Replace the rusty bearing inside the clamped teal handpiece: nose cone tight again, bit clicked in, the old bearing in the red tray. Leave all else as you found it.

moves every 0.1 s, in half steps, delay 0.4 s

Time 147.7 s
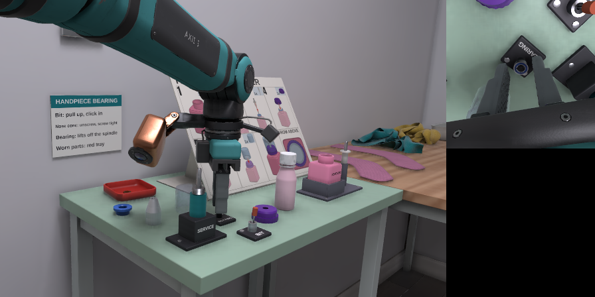C511 R501561417500600500515500401028

hold
hold
hold
hold
hold
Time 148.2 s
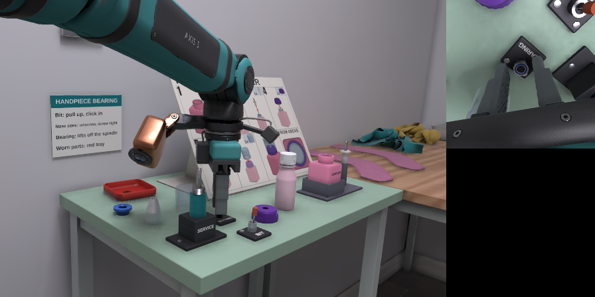C511 R501561417500600500515500401015

R499484497
R499466497
R497434494500494500500
R493410487500488500500
R487392470500480500500
R480388453500476500500
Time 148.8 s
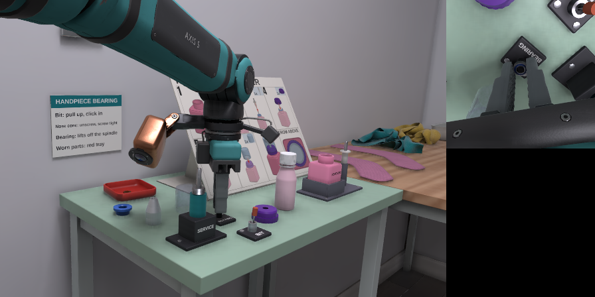C511 R501560417500600500515500401015

R472398430500474500500
R466416416500474500500
R466444411500476500500
R469470419500482500500
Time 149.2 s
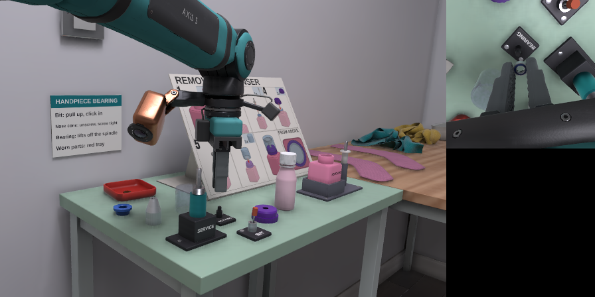C511 R499545413500600500524500403015

R476492439500488500500
R484504459499492502500
hold
R497504489
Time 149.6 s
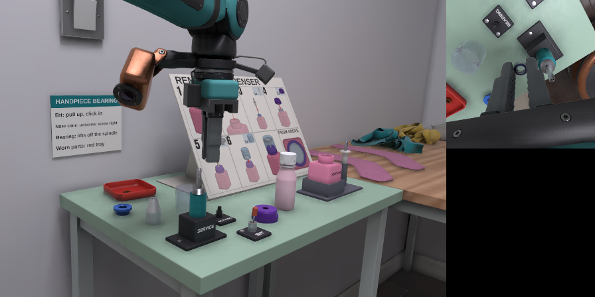C511 R495534401500600500536500407015

hold
hold
hold
R499504497
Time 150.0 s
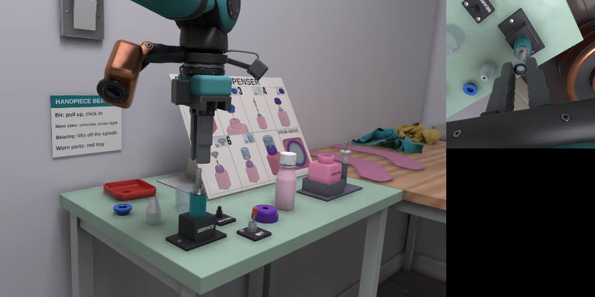C511 R492534395500600500540500408015

R499512497
R499520497
R498526499
R498532499
R498534499
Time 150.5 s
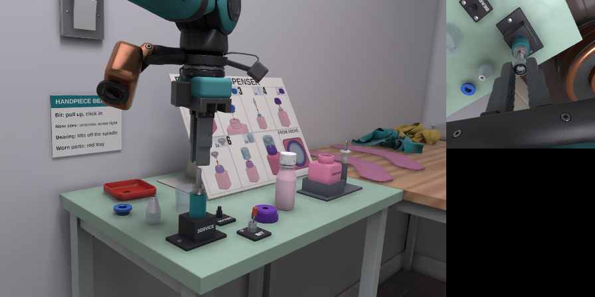C511 R492536395499600500540500408015

R499534497
R499532497
R499530497
R498530499
